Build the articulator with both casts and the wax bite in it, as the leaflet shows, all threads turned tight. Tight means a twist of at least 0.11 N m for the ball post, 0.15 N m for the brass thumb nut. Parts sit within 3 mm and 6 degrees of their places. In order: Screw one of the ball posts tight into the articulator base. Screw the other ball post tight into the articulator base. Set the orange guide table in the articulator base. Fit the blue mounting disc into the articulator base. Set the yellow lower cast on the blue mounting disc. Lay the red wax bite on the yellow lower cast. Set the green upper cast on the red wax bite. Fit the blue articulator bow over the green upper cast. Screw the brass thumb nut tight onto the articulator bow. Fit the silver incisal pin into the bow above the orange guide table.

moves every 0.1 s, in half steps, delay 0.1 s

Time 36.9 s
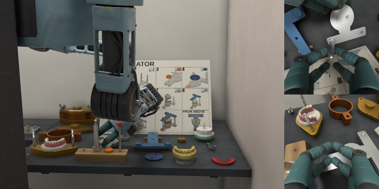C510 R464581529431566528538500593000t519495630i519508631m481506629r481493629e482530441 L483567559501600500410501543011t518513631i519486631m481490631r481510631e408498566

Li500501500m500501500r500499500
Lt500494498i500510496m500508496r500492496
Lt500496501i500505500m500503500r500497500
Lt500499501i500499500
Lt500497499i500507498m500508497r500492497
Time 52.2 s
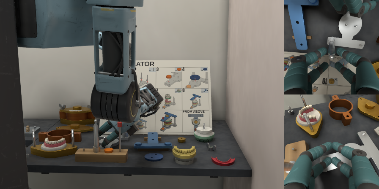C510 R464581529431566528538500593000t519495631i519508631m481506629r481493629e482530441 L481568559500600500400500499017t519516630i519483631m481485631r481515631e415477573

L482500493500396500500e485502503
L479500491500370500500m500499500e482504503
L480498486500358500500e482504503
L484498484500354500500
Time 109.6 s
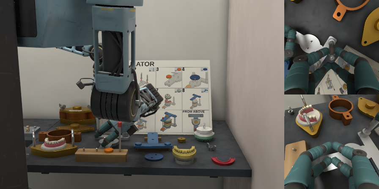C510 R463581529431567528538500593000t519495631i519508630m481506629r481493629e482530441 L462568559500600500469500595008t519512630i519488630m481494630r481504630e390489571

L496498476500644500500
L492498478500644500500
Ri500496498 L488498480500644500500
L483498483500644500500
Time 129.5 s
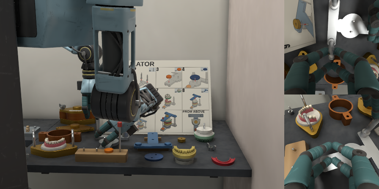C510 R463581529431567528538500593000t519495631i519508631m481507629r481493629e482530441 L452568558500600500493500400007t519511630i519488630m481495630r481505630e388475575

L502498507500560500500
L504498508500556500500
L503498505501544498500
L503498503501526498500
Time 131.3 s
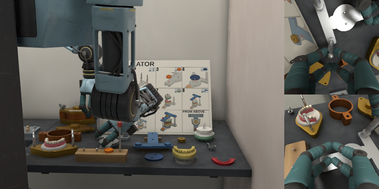C510 R463581529431567528538500593000t519495631i519508630m481506629r481493629e482530441 L453568560500600501454501411006t519510629i519488630m481496630r481505630e389474575

L504496501498536499500
L504496501498536499500t500478487i501537473
L504498498498530499500t500479488i501538473
L504498495500520500500
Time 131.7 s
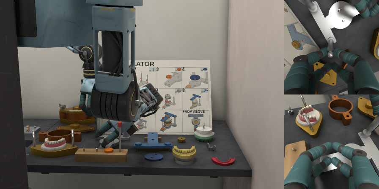C510 R463581529431567528538500593000t519495631i519508630m481506629r481493629e482530441 L453568561500600500437500422004t519508629i519488630m481496630r481505630e389473575

hold
L502496494
hold
hold
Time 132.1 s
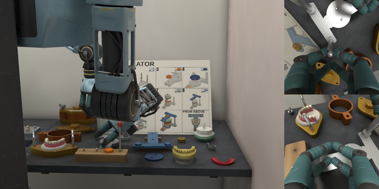C510 R463581529431567528538500593000t519495631i519508630m481506629r481493629e482530441 L453568561500600501434501425003t518508629i519488630m481496630r481505630e390473575

hold
L504498493500506500500
L505498494500514500500t501481489i501537472
R498510496 L507498495499526502500
L507498495497534500500
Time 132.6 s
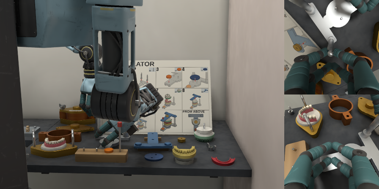C510 R464581529431567528538500593000t519495631i519508630m481506629r481493629e482530441 L453568562500600501431501428002t518507628i519489630m481496630r481505630e390473575

L507498495497540500500
L507498495498540499500t500482490e512492502
L506500492500536500500t500484490i500530478m500534473
L508498491500528500500
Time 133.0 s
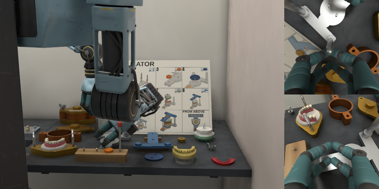C510 R464581529431567528538501593000t519495631i519508630m481505628r481492629e482530441 L454568563500600500417500444000t518503626i519494628m481496630r481505630e390472576

L506498489500518500500t500504504i500498503m500500501r500499501
Lt500509505i500499503
L502500488m500501501r500499501
R495508496 Li500504500
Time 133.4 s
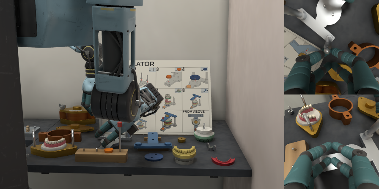C510 R464581529431567528538501593000t519495631i519508630m481505628r481492629e482530441 L455567563500600501413500452003t518508630i519489632m481493631r481507631e392471576

R495508496 Li500507499
R495510496 Lt500489495i500520491m500517491r500483491
Lt500478488i500533479m500530479r500469479
Lt500473484i500540469m500538469r500461469
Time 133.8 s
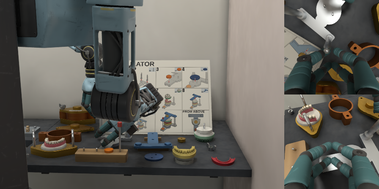C510 R464581529431567528538501593000t519495631i519508630m481505628r481492629e482530441 L454567563500600501412501452000t518507629i519493631m481495631r481506631e391471576

Lt500480487i500534472m500536470r500463470
Rr500502500 L503498497500500500500t500487492i500527481m500528479r500471479
Lt500494496i500518488m500520487r500480487
Rm500501501 L501498496t500500499i500509494m500510493r500489493
Lt500506502i500500499m500501498r500498498
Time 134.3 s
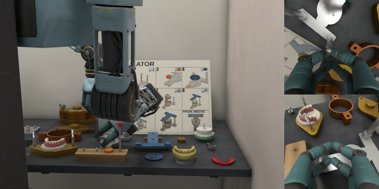C510 R463581529431567528538501593000t519495631i519508630m481505628r481492629e482530441 L454568563500600501413501451000t518504627i519494630m481495630r481505631e392471576

Rr500501500 Li500499499r500499498
L501498498500500500500
Lt500501501i500502499m500502499
Rm500501500 Li500504499
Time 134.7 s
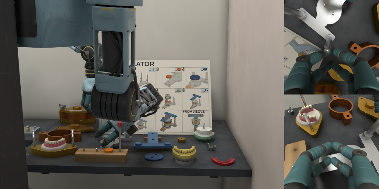C510 R464581529431567528538501593000t519495631i519508630m481505629r481492629e482530441 L454568563500600501413501452002t518509629i519491630m481493630r481507630e391471576

Lt500499500m500502499
L501500498
Rm500501501 Lt500498500
Rm500501501 L500500497i500503499r500497499
Li500503499m500503499
Rr500500501 L501500498
Ri500497499
Li500504499
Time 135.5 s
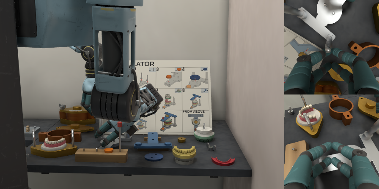C510 R463581529431567528538501593000t519495631i519508630m481506628r481493628e482530441 L455568564500600501413501451000t518508630i519493630m481493630r481507630e391472576

Lt500499500
Rm500502501
Lt500501500i500501499m500500499r500499500
Lt500508501i500493500m500491501r500509501
R500510497 Lt500514501i500485501m500482501r500518501
Lt500515501i500483501m500481501r500519501
Li500483500
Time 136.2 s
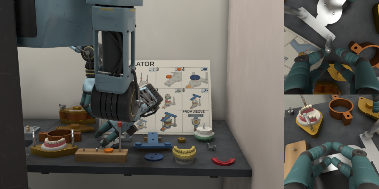C510 R463581529431567528538500593000t519495631i519508631m481506628r481493628e482530441 L455568564500600501413501451015t518517631i519486631m481483631r481516631e392472576

R500512497 Li500491500m500494500
Li500497500r500502500
hold
Rr500499501 L500500497498494499500r500499500
L498504493494484498500m500501500
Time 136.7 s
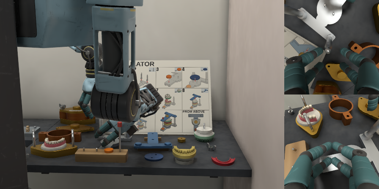C510 R463581529431567528538500593000t519495631i519508631m481506628r481493628e482530441 L455568563500600501413501452033t518524631i519475631m481474631r481526631e392472576

L498510490489468494500
L496518489486452491500r500499500
R498510496 L497522487486440489500
L496524486486436486500
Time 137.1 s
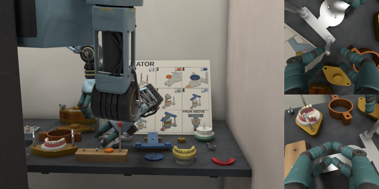C510 R463581529431567528538500593000t519495631i519508631m481506628r481493628e482530441 L454569562503600497421500439033t518525631i519475631m481475631r481525631e390473576

Ri500496498 L497524485487434484500
L498524483490434484500
L498524483491432482500
L498524483492432481500
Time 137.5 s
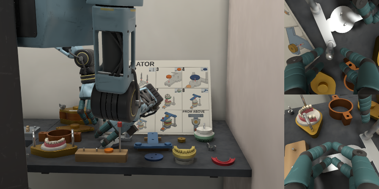C510 R463581529431567528538500593000t519495631i519508630m481506628r481493628e482530441 L454574560514599492452500412033t518525631i519475631m481475631r481525631e383477574

L498524483494432482500
R498512496 L498524483495434481500
L500524484498436483500
Rm500502501 L500524487500438487500
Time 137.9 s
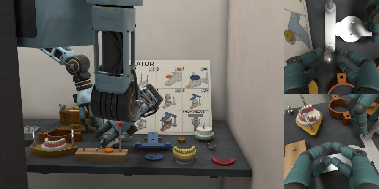C510 R463581529431567528538500593000t519495631i519508630m481506628r481493628e482530441 L454577558525597496484500401033t518525631i519475631m481475631r481525631e379480572

L500522490501452493500
L501522493
Ri500497499r500498501 L501520496
L500520497500496500500e512506502
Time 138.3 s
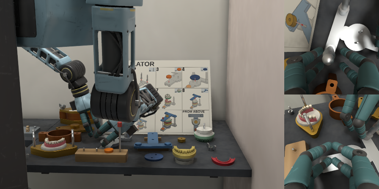C510 R463581529431567528538500593000t519495631i519508630m481507628r481494628e482530441 L454581556531595504513500401033t518525631i519475631m481475631r481525631e378485570

L501516498
L501510498
L500506500
hold
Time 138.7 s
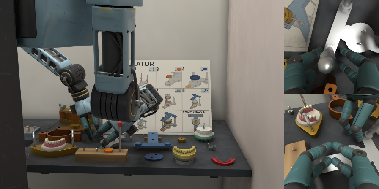C510 R463581529431567528538500593000t519495631i519508630m481506628r481493628e482530441 L454584556531595504515500401033t518525631i519475631m481475631r481525631e379486570

hold
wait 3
L502500501
L503500503
L503500503
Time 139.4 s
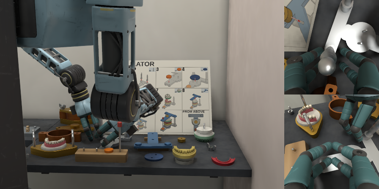C510 R463581529431567528538500593000t519495631i519508630m481506628r481493628e482530441 L454584556531595505515500401033t518525631i519475631m481475631r481525631e379486570

L503500503
hold
hold
hold
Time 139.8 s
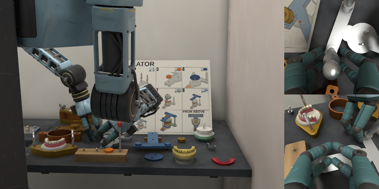C510 R463581529431567528538500593000t519495631i519508630m481506628r481493628e482530441 L455585557530595505515500401033t518525631i519475631m481475631r481525631e380486570

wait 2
Lt500488500i500512500m500511500r500488500
hold
Li500511500m500512500r500489500
Lt500496498i500507497m500507498r500493497
Lt500488493i500520490m500516492r500483491
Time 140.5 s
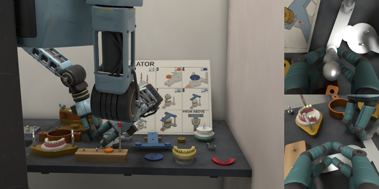C510 R463581529431567528538500593000t519495631i519508630m481507628r481493628e482530441 L455584557531595505515500401018t518516632i519482632m481484631r481515631e380486570

Lt500480489i500531482m500525485r500474484
L501500498500502500500t500479489i500532482m500524485r500475485
L500498500500506500500t501477489i500533481m500521487
L500498500500510500500t501478490m500520488
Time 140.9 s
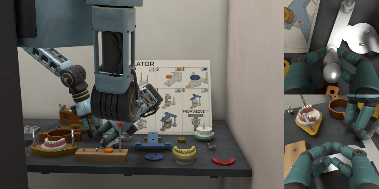C510 R463581529431567528538500593000t519495631i519508630m481506628r481493628e482530441 L455585557530595504515500401015t518515630i519484631m481494626r481505626e380486570

L500498503500516500500
L500498503500520500500
L500498503501522498500
L500498503500520500500
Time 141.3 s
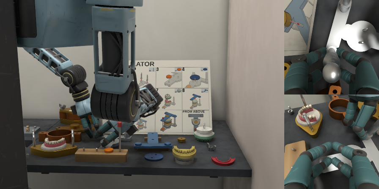C510 R463581529431567528538500593000t519495631i519508630m481507628r481493628e482530441 L455585557531595502507500400014t519515630i519484631m481494626r481504626e380485571

L500498503500516500500
L502498501500512500500
hold
hold
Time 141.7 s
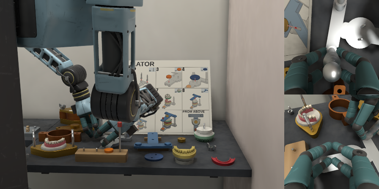C510 R463581529431567528538500593000t519495631i519508630m481506628r481493628e482530441 L455585558531595499496500400014t519515630i519485631m481494626r481504626e381484571

hold
hold
L498498499500502500500
L498498499500506500500
L500498500500510500500
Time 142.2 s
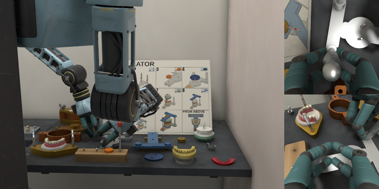C510 R463581529431567528538500593000t519495631i519508630m481506628r481493628e482530441 L455585558531595499496500400014t519515630i519485631m481494626r481504626e381484571

Ri500496498 L500498500500514500500
L500498500500514500500
L500498500500512500500
Ri500496499
